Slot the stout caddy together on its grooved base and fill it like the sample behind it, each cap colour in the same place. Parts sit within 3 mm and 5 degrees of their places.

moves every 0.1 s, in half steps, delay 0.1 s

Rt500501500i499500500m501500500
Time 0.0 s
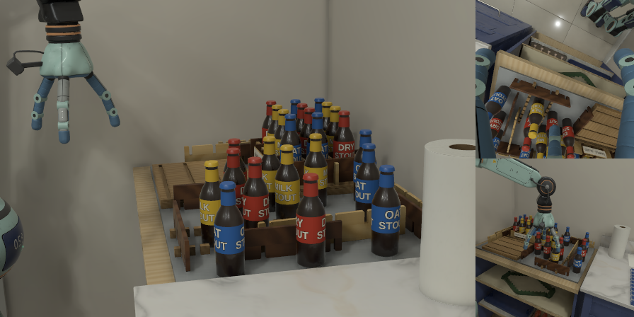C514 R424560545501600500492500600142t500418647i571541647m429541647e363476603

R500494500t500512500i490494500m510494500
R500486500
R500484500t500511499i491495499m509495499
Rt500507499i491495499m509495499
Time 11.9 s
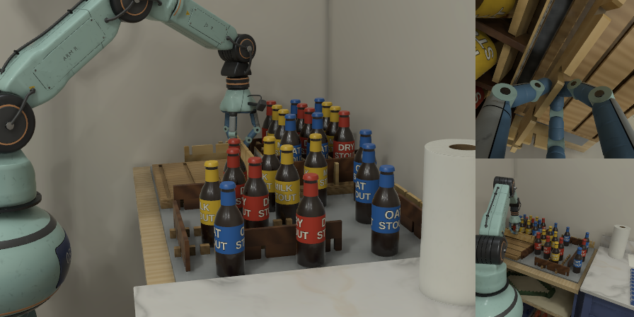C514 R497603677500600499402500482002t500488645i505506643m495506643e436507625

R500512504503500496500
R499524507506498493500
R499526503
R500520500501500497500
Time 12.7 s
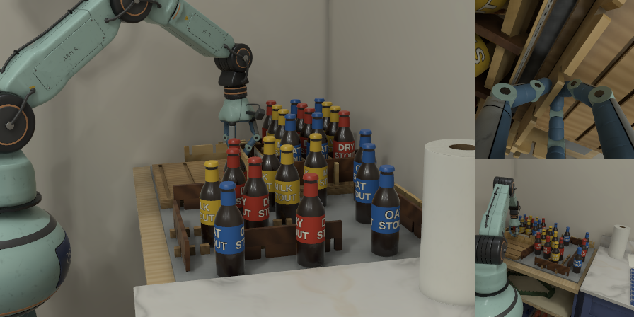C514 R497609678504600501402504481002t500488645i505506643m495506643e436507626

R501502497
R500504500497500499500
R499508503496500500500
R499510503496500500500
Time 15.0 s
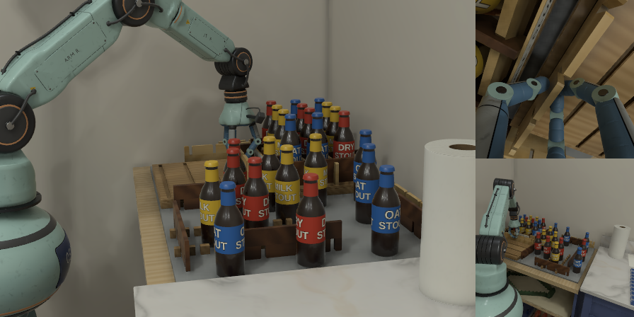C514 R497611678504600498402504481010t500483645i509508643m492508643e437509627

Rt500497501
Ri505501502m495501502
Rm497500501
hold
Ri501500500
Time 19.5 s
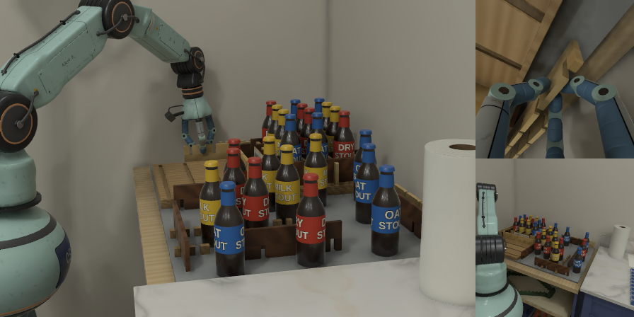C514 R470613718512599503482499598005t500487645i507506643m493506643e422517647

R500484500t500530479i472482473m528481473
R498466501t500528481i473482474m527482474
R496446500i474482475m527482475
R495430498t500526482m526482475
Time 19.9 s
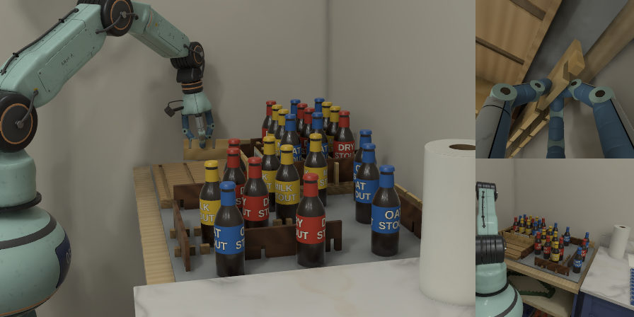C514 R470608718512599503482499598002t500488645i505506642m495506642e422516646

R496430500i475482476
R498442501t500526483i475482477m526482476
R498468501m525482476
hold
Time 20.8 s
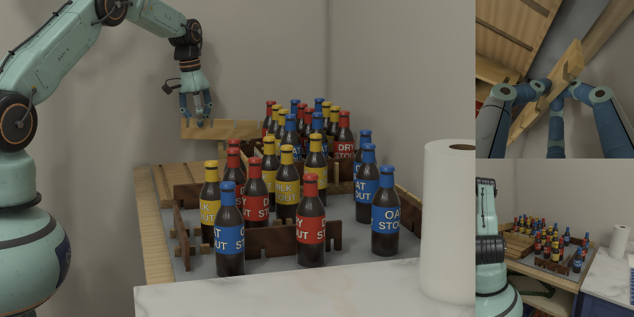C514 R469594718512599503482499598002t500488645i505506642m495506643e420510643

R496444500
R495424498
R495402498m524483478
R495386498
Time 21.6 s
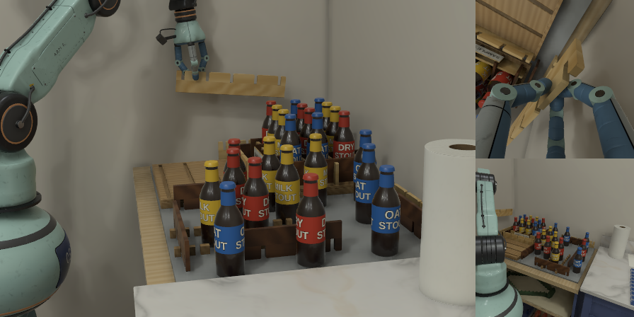C514 R467558716512599502486499599002t500488645i505506642m495506643e417504640

R511452475497554504500
R513464472496556502500i476483478
R517474466496556500500t500525484
R519486465496554500500
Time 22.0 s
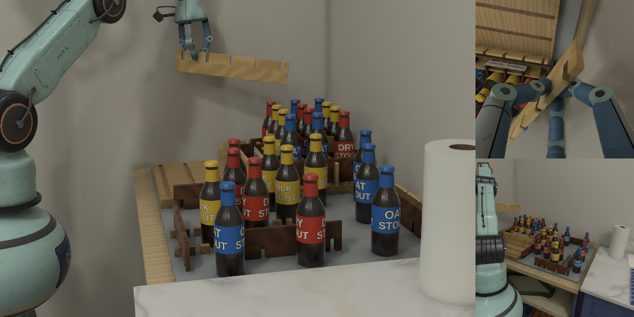C514 R469546711509599496524501597002t500488645i505506642m495506643e419509643

R521496464497554499500
R521504464496554497500
R518512463494556496500
R517522466494556496500
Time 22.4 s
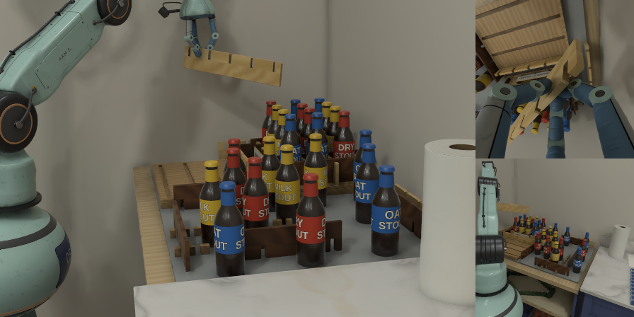C514 R473545703507599491560503580002t500488645i505506642m495506643e422509641

R514530474494554496500
R511538477493554494500t500524484i477483479
R511550482493554494500
R508560485495552494500
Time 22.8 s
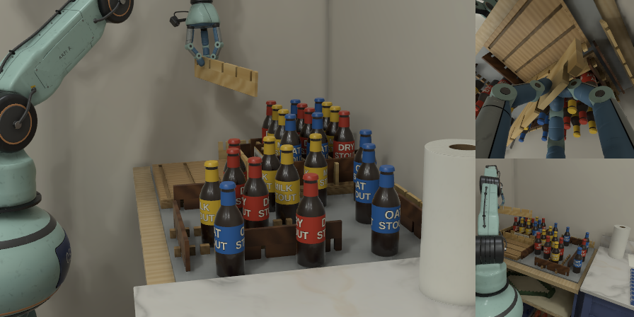C514 R477551697504599484588504548002t500488645i505506642m495506643e424508638

R507584490496536495500
R504604494498520496500i476483478
R501618497499508498500t500525484
R499618498
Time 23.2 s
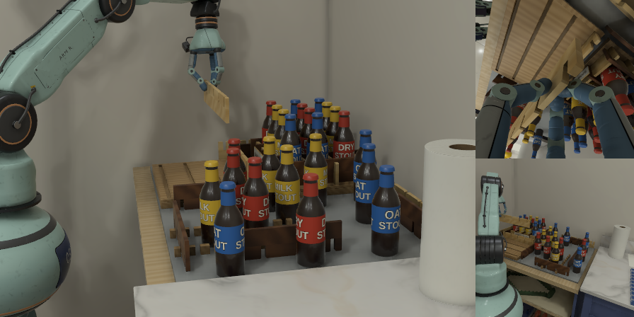C514 R478569694502598480598502521002t500488645i505506642m495506643e425507637

R500608500
R500590500
R500570500
R500548500
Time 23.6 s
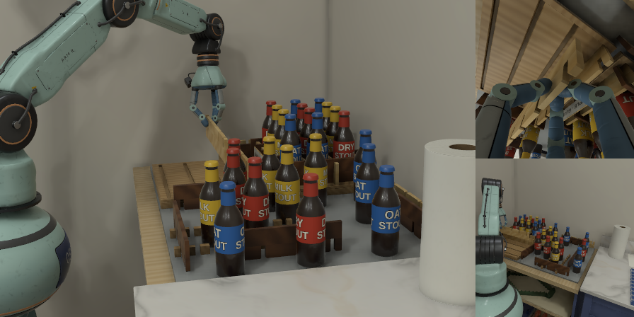C514 R478593694502598480598502520002t500488645i505506642m495506643e427511639

R500524500t500524484
Ri477483479
hold
hold
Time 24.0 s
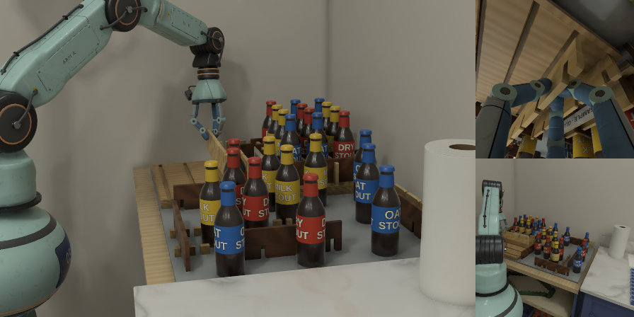C514 R478599694502598480598502521002t500488645i505506642m495506643e427513640

Ri476483478
R500500500t500525484
R500510500
R500522500502502499500
R500526500
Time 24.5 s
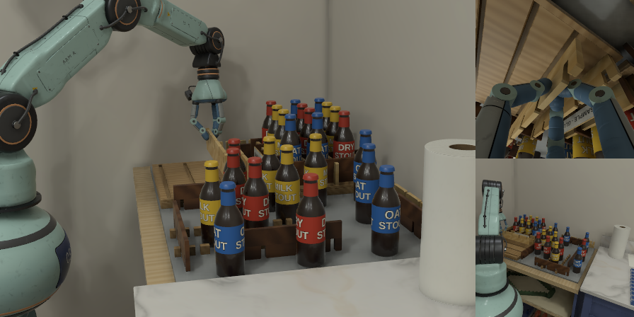C514 R478600694503598480598502521002t500488645i505506642m495506643e427513640

R498524501502500499500
R498524501
R500522500t500524484
R501514497i477483479
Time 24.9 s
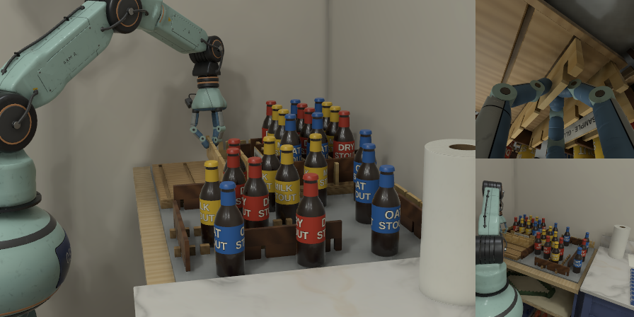C514 R478606694503598481598501520002t500488645i505506642m495506643e428514640

R501506497
R501502497
R500502496i476483478
R499504498t500525484
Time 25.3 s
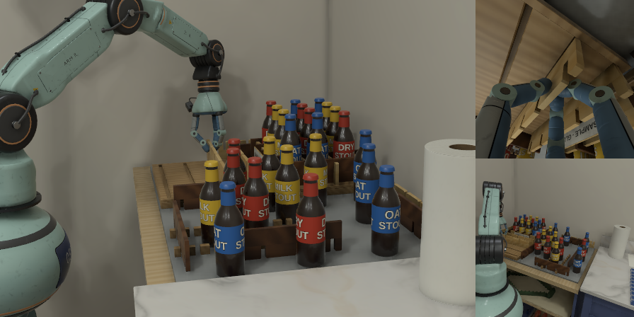C514 R478608694503598482598501520002t500488645i505506642m495506643e428514640

R500506500497500499500
R499510503496500500500
R499512503496500500500
hold
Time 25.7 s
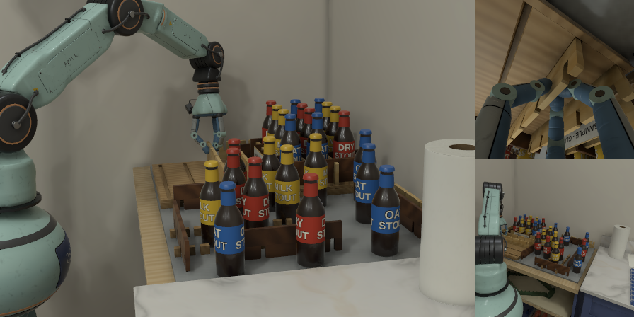C514 R478609694503598480598501520002t500488645i505506642m495506643e429516641

hold
hold
Rt500513493i487491491m513491491
Rt500501500i499500500m501500500
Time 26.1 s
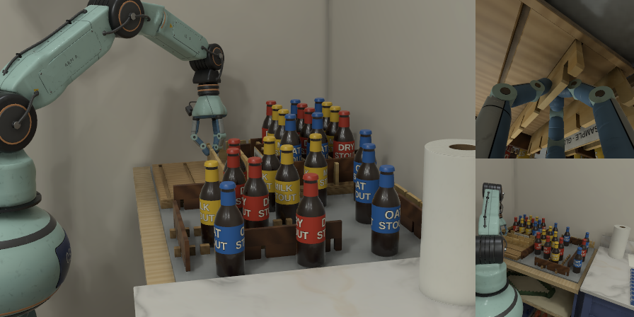C514 R478610694503598479598501520002t500488645i505506642m495506643e429516642

Rt500498500i502501500m498501500
Rt500496500i503502500m497502500
Rt500496499i503501499m497502499
hold
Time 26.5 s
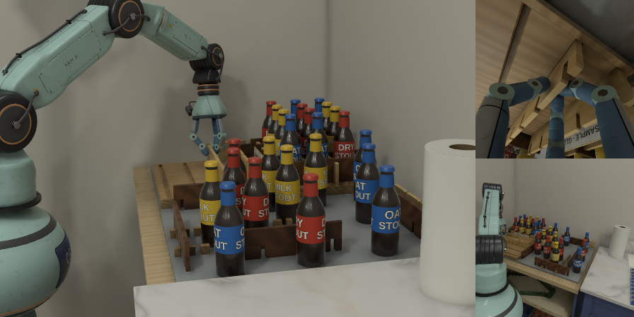C514 R478610694503598479598501520009t500484646i508508643m492508643e429516642

Rt500498500i504501501m496501501
Rt500498501i506502503m494501503
Rt500497501i507502503m493501503
Ri506501502m494501502
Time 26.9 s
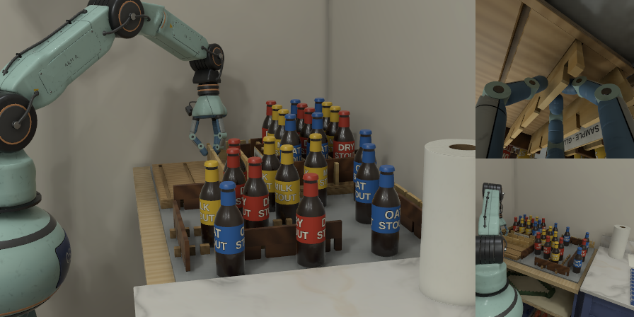C514 R478610694503598479598501520017t500482646i512509644m488509644e429516642

Rt500498501i504501502
Rm497501501
Ri502500501
R500490500i501500500
R500472500
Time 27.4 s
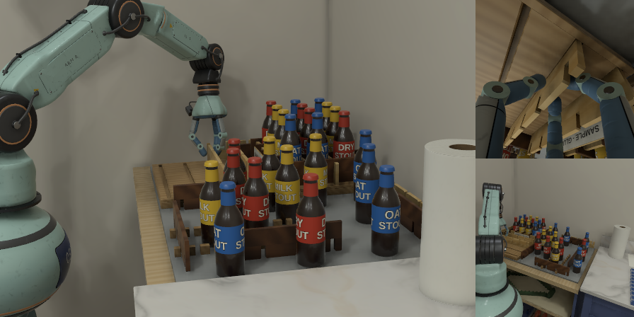C514 R478610694503598479598501520025t500479647i518511647m483510646e429516642

R500456500
R500446500
R500456500
R500478500
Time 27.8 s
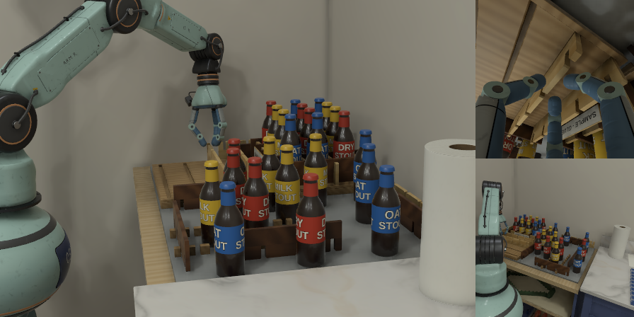C514 R478602694503598479598501520025t500479647i518510646m482510646e428513640

hold
hold
hold
B501503500
B503505500
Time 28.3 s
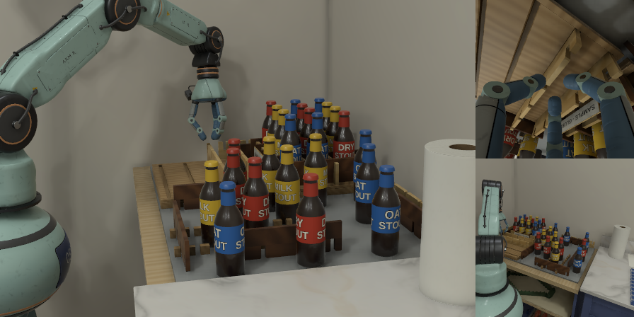C514 R478599694503598479598501520025t500479647i518510646m482510646e427512640

B503505500
hold
hold
hold
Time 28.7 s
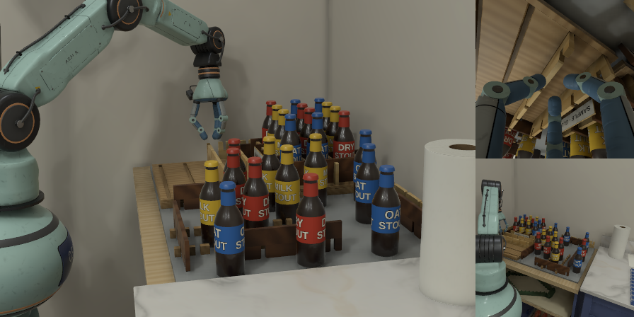C514 R479599696503598479598501520025t500479647i518510646m482510646e428512642

hold
hold
R501488502
R501472502
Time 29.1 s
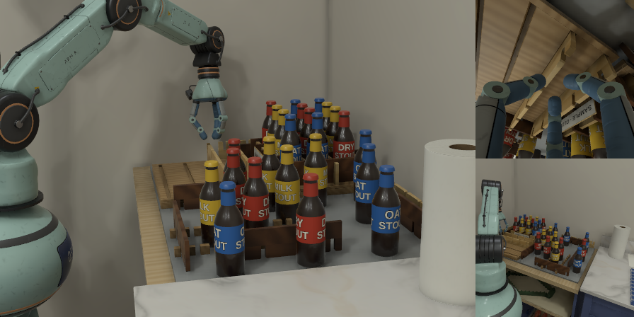C514 R479599696503598479598501520025t500479647i518510646m482510646e428512642

R504454505500496500500
R509444514502486499500
R521444532506464499500
R533456547510440498500
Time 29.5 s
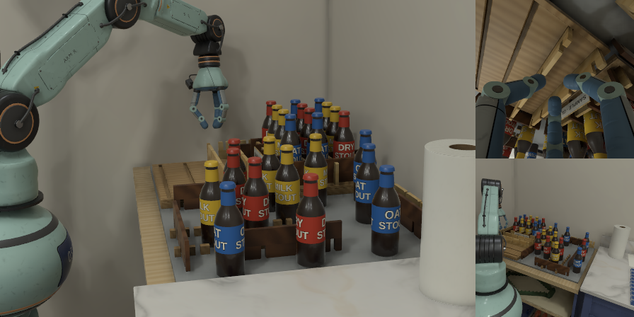C514 R480590697504598480597501525025t500479647i518510646m482510646e427511641

R540482557511424495500
R540506558510420493500
R540522557508418488500
R539532555506416484500
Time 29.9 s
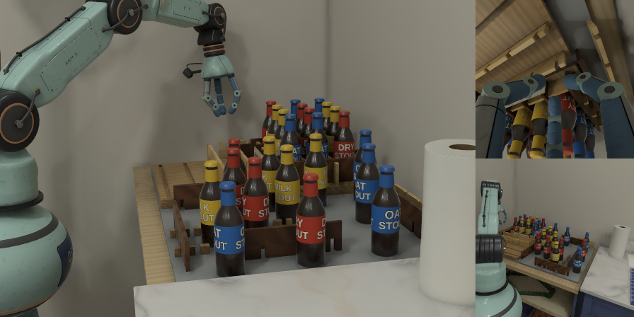C514 R488585709515599492572495569025t500479647i518510646m482510646e428515644

R536536554504416480500
R538538553501418478500
R541542554498426477500
R540548552497436479500
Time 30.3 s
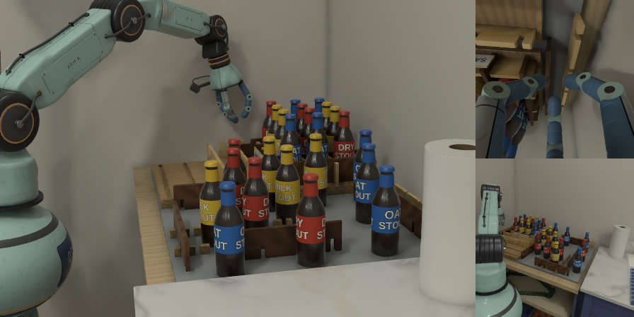C514 R496592721528596508517487598025t500479647i518510646m482510646e429520646

R531546538498458486500
R521538521500480491500
R511522508
hold
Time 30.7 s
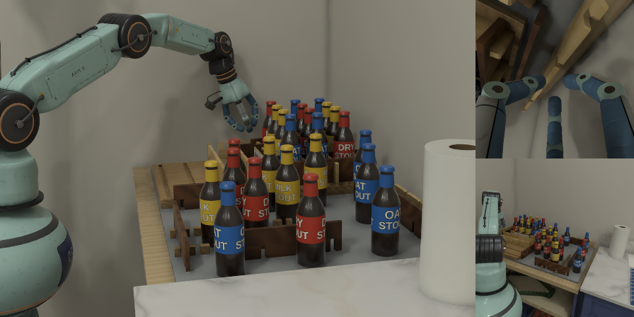C514 R503601730535592516483489598025t500479647i518510646m482510646e431529650

R500500500500500500500
hold
hold
R506516504t500497500i503502500m497502500
R514532507
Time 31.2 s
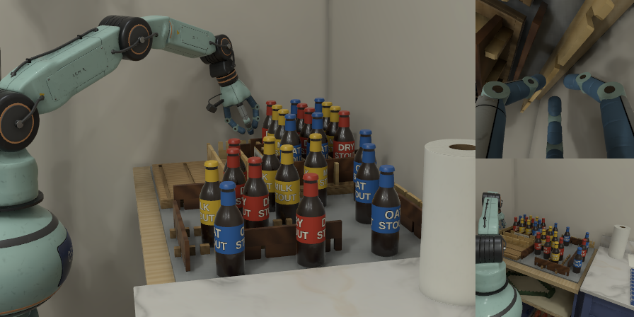C514 R504602730535592517482489598025t500479647i518510646m482510646e432530650

R517542508i502501500
R515538508
R511532506
R511526504
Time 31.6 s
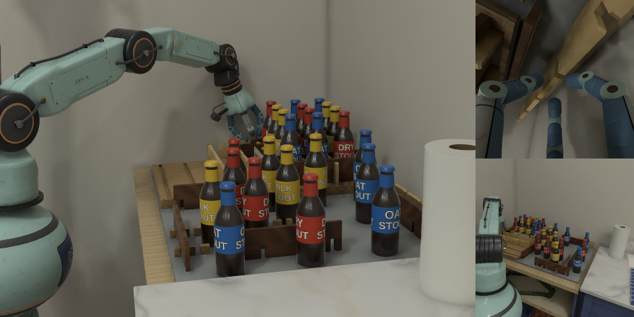C514 R507610732535592517482489598031t500476647i521512646m479512646e434539652

hold
R503504501
hold
hold
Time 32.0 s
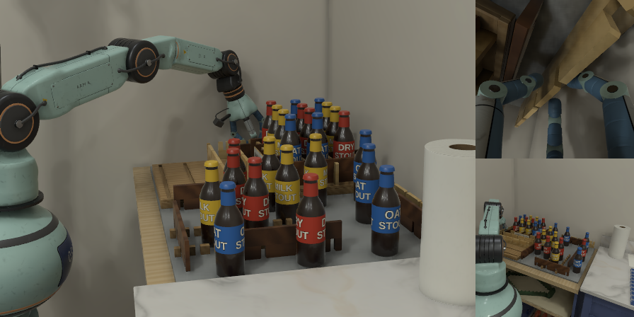C514 R508613732535592517482489598032t500476647i521512646m479512646e435544653

Rt500512500i490494500m510494500
hold
Rt500511500i490494500m510494500
Rt500508496i490494495m510494495
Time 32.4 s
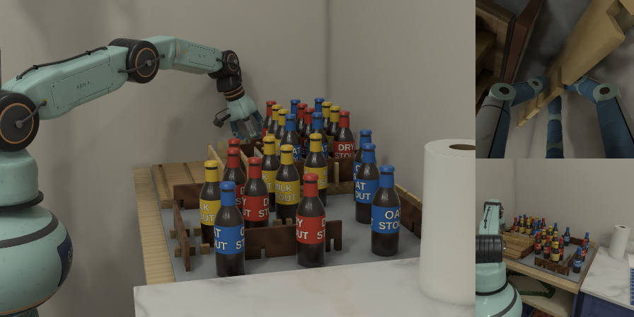C514 R508613732535592517482489598014t500485647i513508647m486508647e435544653

Rt500516490i481489486m519488486
Rt500520487i478486482m522486482
R497494499t500518489i485488488m514489489
R494484496t500521487i484485486m516487487
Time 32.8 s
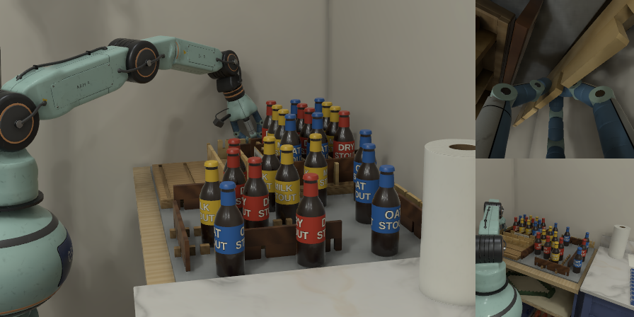C514 R508613732535592517482489598003t500488646i505506643m494506643e435544653

R489472494t500523485i482483484m518485485
R484462494i481482483m518485484
R481450491t500523484i482482483m518484484
R478440490
